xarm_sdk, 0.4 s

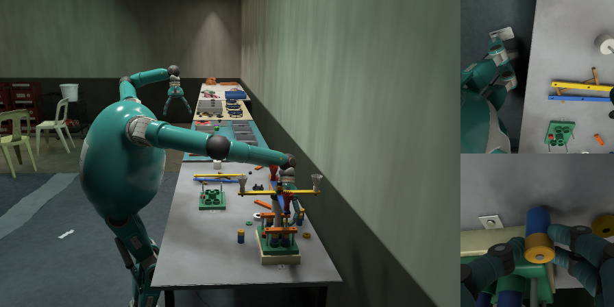R 493 -601 852, -22 -41 -88, 90 -43 -2, 17, tips 0 -17 145, 12 17 146, -12 17 146. L 316 347 1133, 1 -20 -98, 97 -25 6, 126, tips 0 75 145, 12 -74 147, -12 -74 147. Base. Camera -191 -1666 1506, 37 88 -29, 92 -38 1
right.set_servo_cartesian([492.7, -601.5, 852.1, -178.4, 27.7, 65.5])
right.set_gripper_position(113)
right.move_thumb(0.0, -17.1, 144.6)
right.move_index(11.5, 16.8, 145.9)
right.move_middle(-11.5, 16.6, 146.4)
left.set_servo_cartesian([315.9, 346.7, 1132.9, 176.6, 11.0, 74.7])
left.set_gripper_position(850)
left.move_thumb(0.0, 75.1, 145.4)
left.move_index(11.5, -74.1, 146.5)
left.move_middle(-11.5, -74.1, 146.5)
base.move(0.0, 0.0, 0.0)

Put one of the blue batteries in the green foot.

right.set_servo_cartesian([494.6, -533.4, 890.5, -178.5, 27.9, 58.0])
right.set_gripper_position(11)
right.move_thumb(0.0, 7.6, 132.5)
right.move_index(11.5, -2.3, 138.4)
right.move_middle(-11.5, -4.9, 137.8)
left.set_servo_cartesian([315.8, 347.0, 1132.9, 176.5, 11.0, 74.7])
base.move(-0.1, -0.1, 0.0)
